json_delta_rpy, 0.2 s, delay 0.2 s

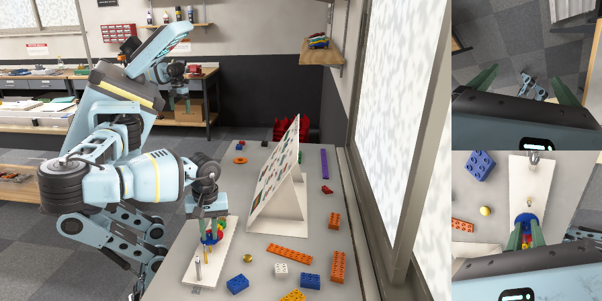R 266 -513 75, 0 0 -100, -98 20 0, 18. L 332 400 182, 0 0 -100, 55 -83 0, 110. Base. Camera 145 -1200 638, 23 88 -41, 96 -28 -5

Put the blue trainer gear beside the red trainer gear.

{"right": {"position": {"x": 0.0, "y": -0.1, "z": -4.4}, "grip": 0.08}}
